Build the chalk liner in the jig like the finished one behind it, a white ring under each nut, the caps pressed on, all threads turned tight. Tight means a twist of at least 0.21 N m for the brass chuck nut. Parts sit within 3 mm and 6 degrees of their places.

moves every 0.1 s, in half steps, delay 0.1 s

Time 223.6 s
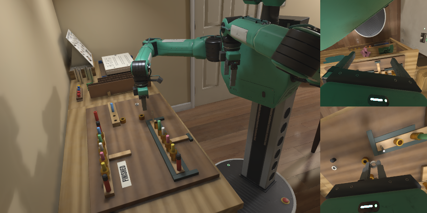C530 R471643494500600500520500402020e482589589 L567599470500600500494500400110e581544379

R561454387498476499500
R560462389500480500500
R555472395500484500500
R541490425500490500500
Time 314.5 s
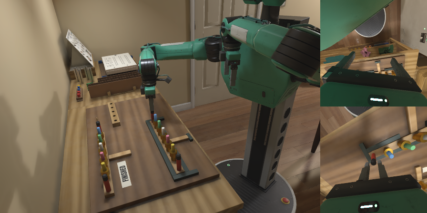C530 R480640490500600500505500400025e479595582 L567599470500600500494500400110e581543379

hold
R503498500500500500493
hold
R503496500500500500482
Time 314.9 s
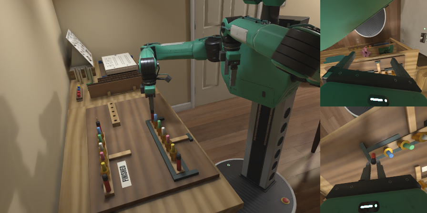C530 R480639490500600500505500400018e479595582 L567599470500600500494500400110e581543379

hold
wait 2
R503500500
R503506500
R503512500
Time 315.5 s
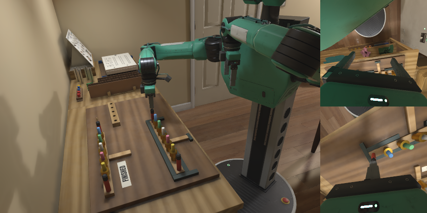C530 R480639490500600500505500400000e479595582 L567599470500600500494500400110e581543379

R503518500
R503520500
R503524500
R501532498
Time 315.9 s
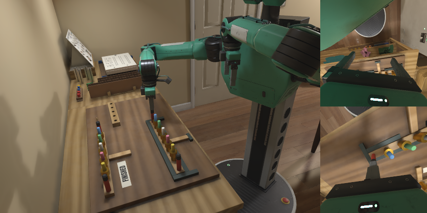C530 R480641490500600500505500400000e479596582 L568599470500600500494500400110e581543379

hold
hold
hold
R502532501
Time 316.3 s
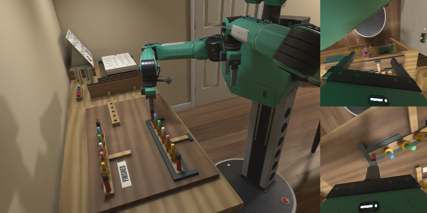C530 R480642490499600500505500400000e479596582 L568599470500600500494500400110e581544379

R502530501
R503518500
R503504500
R503492500e498490499
R503478500
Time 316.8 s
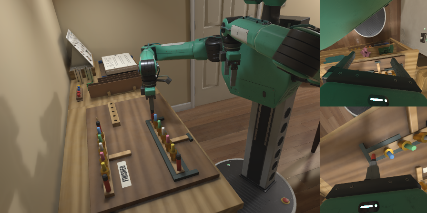C530 R480641490500600500505500400000e479596582 L567599470500600500494500400110e581544379

R504458501499498502500
R509442502500492500500
R517422504500482500500
R532410508500474500540
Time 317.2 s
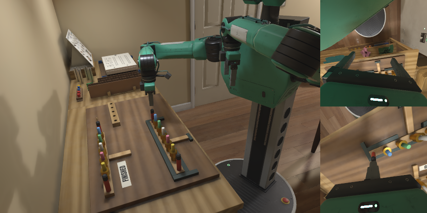C530 R480634490500600500508500400000e478593581 L567599470500600500494500400110e581543379

R556412517500466500540
R576422524502460501540
R584440527502462501540
R582458526500470500540
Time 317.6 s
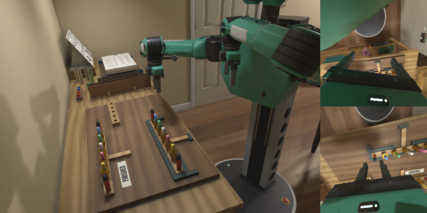C530 R491615493500600500532500405044e478587581 L567599470500600500494500400110e581543379

R563476518501480498540e497484497
R541488510501488498526
R522494505501494498500
hold
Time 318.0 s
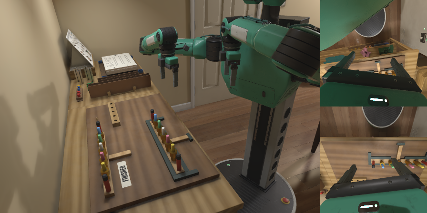C530 R504609497500600500547500412110e477584580 L567599470500600500494500400110e581543379

hold
hold
hold
hold
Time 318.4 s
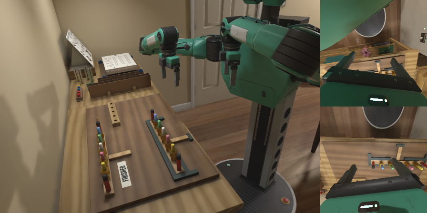C530 R505609497500600500548500412110e477583580 L567599470500600500494500400110e581543379

hold
hold
hold
hold
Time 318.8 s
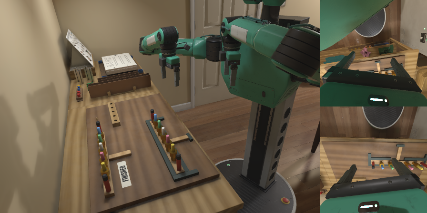C530 R505609497500600500548500412110e477583580 L567599470500600500494500400110e581543379

done
